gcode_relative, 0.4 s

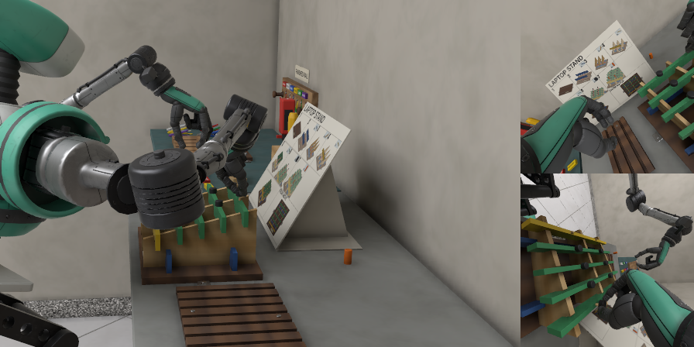R 460 -266 150, 51 0 -86, 1 100 1, 3, tips 17 34 124, 16 60 126, 7 44 66, -10 42 58, -21 41 53. L 564 6 188, 2 -4 -100, -77 63 -4, 23, tips 15 -28 125, 24 -66 125, 7 -66 125, -10 -40 66, -21 -39 60. Base. Camera -560 -1322 531, 70 68 -23, 70 -71 3

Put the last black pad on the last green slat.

T1 G91 G1 X0.8 Y-0.1 Z-7.3 A0.0 B0.0 C0.0 S0.0
T1 M100 (ring) 0.0 0.0 1.0
T1 M100 (little) -0.2 0.0 0.9
T2 G91 G1 X0.0 Y0.0 Z0.0 A0.0 B0.0 C0.0 S22.4
